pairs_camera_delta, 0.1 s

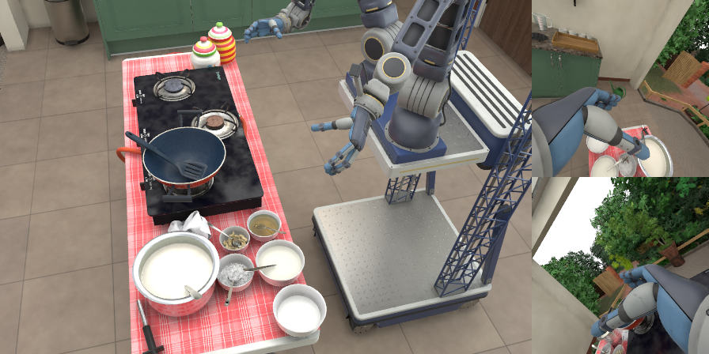R -8 -437 1512, -5 66 -75, -100 -6 1, 81, tips 13 -10 103, 18 89 104, 3 90 105, -11 90 102. L 118 -62 1030, -90 38 24, -24 -86 46, 81, tips 13 10 103, 18 -89 104, 3 -89 105, -11 -90 102. Camera 1247, 1 -69 -73

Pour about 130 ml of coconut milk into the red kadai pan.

R: position x=+0 y=+0 z=+0 rotation rx=+0.0 ry=+0.0 rz=+0.0 | L: position x=+28 y=+65 z=+22 rotation rx=-1.7 ry=+8.4 rz=-11.3
